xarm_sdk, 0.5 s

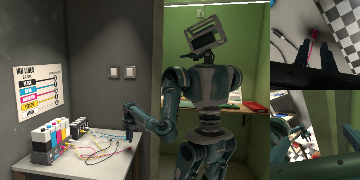R 355 -125 564, -2 99 -14, 100 2 0, 110. L 177 434 74, 11 -2 -99, -99 -14 -10, 24. Base. Camera -783 850 570, 89 -42 -18, -43 -90 1
right.set_servo_cartesian([354.8, -125.1, 563.9, 179.6, -81.7, 91.6])
right.set_gripper_position(850)
left.set_servo_cartesian([176.7, 433.9, 74.0, -174.1, -2.1, -82.3])
left.set_gripper_position(183)
base.move(0.0, 0.0, 0.0)

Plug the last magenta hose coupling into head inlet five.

right.set_servo_cartesian([354.8, -124.7, 564.1, 179.6, -81.7, 91.7])
left.set_servo_cartesian([182.8, 443.0, 28.4, -178.9, -17.8, -82.0])
base.move(0.0, 0.1, 0.0)
